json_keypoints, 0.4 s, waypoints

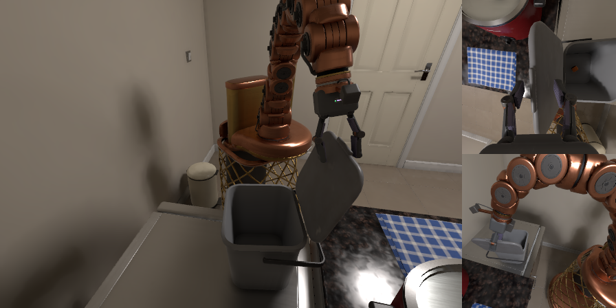R 590 -314 1202, 35 -4 -94, -57 -80 -18, 55. Camera 821 -717 1447, -74 45 -51, 53 85 -3
{"arm": {"points": [548.5, -309.4, 1314.3, 611.7, -284.2, 1208.6, 568.7, -344.5, 1195.3]}}

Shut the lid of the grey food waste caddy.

{"arm": {"points": [483.3, -400.9, 1327.1, 557.7, -360.1, 1234.2, 516.9, -417.2, 1207.0]}}
